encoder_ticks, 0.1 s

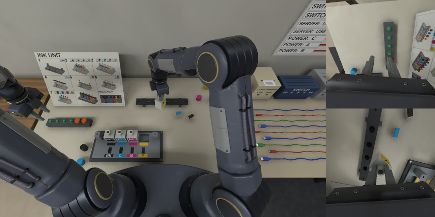R joints -35 53 -13 81 -9 56 103, 502 14 939, 0 0 -100, -94 -33 0, 19. L joints 23 22 -24 89 -6 56 39, 378 527 973, 0 0 -100, 99 -17 0, 32. Torso joints 541. Base. Head 0 57. Camera 43 2 1544, 54 0 -84, 0 -100 0
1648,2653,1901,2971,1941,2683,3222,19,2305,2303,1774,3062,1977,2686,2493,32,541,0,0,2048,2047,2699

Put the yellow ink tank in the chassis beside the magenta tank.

1590,2639,1872,3027,1971,2655,3354,0,2305,2303,1774,3062,1977,2685,2493,32,541,0,0,2048,2047,2699
